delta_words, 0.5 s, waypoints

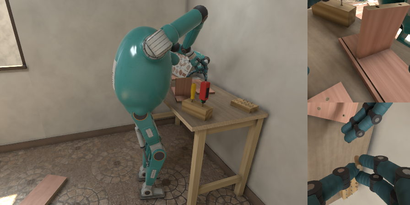R 386 367 1393, 68 73 7, 63 -62 46, 0, tips 0 -8 145, 12 8 147, -12 2 144. L 348 434 1460, -45 42 -79, -88 -7 46, 126, tips 0 75 145, 12 -74 146, -12 -74 147. Base. Camera 1325, 0 41 91, 100 -1 0

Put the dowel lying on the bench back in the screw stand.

R right 88 down 44 near 101 tipaway 8 cw 29 tipleft 17t500507497i500489495m500498499 L right 0t500500501i500500500m500501500
